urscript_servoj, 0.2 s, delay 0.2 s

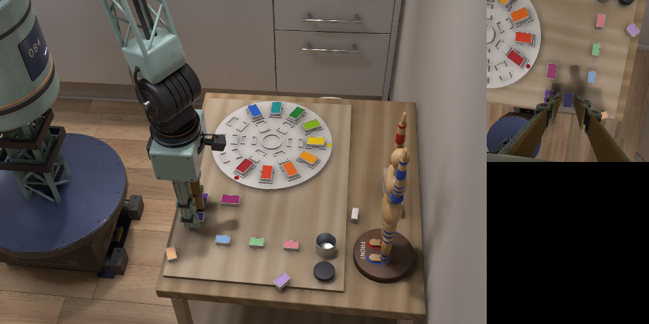R joints 36 53 111 1 16 -36, 615 -416 44, 0 0 -100, 0 -100 0, 38. Torso joints 155. Camera 903 -1215 1129, -14 65 -75, 99 14 -6
servoj([0.6202, 0.9178, 1.9425, 0.0102, 0.2797, -0.6326])
rq_move(200)
set_torso([0.155])

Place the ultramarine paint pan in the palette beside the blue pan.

servoj([0.6199, 0.9246, 1.9412, 0.0100, 0.2729, -0.6319])
